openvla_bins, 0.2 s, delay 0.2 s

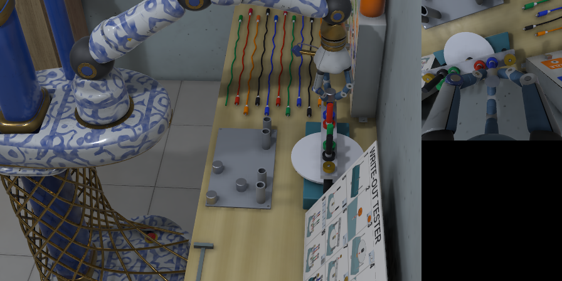R 305 -121 1712, 7 73 68, 78 -47 42, 23, tips 0 -18 146, 17 10 146, -17 9 146. Base. Camera 1302, -7 -73 -68

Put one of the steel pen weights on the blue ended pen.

128 128 128 128 128 128 44 128 120 132 139 134 133 117 135 133 128 128 128
